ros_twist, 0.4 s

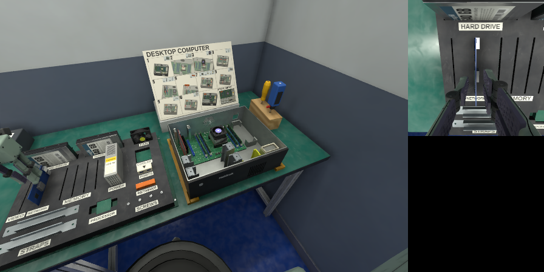R 680 381 79, 1 0 -100, 0 -100 0, 24. Base. Camera 233 -30 513, 67 -26 -69, -36 -93 0

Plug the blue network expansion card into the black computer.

twist: {linear: {x: -0.001, y: -0.002, z: -0.057}, angular: {x: 0.01, y: 0.02, z: 0.00}}
gripper: {position: 0.024}
cmd_vel: {linear: {x: 0.000, y: 0.000}, angular: {z: 0.000}}
